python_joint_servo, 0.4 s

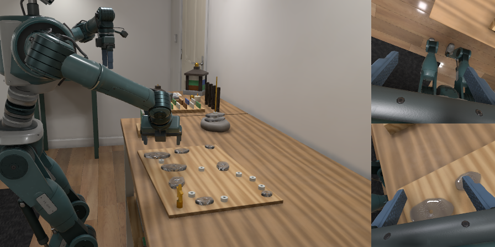R joints 73 93 -100 106 -45 47 -85, 373 -357 54, 27 66 -71, 93 -38 0, 94. L joints 101 51 -75 131 -69 103 -97, 309 170 250, 0 0 -100, 0 -100 0, 110. Torso joints 413. Base. Camera 19 -1359 387, 39 89 -25, 92 -39 2
right.servo_j([1.282, 1.624, -1.749, 1.845, -0.790, 0.816, -1.477])
right.gripper.move(0.094)
left.servo_j([1.771, 0.886, -1.314, 2.279, -1.199, 1.792, -1.689])
left.gripper.move(0.110)
torso.move(0.413)
base.move(0.000, 0.000, 0.000)

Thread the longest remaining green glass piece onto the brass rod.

right.servo_j([1.253, 1.664, -1.774, 1.814, -0.738, 0.853, -1.598])
